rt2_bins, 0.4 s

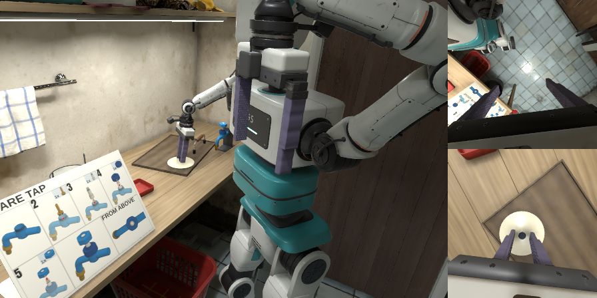R 156 -588 39, 14 0 -99, 2 -100 0, 40. L 312 311 497, 0 0 -100, 0 100 0, 128. Base. Camera 584 714 707, -41 -81 -41, -90 43 5

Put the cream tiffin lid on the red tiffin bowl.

0 128 128 128 128 128 128 255 128 128 128 128 128 128 0 128 128 128
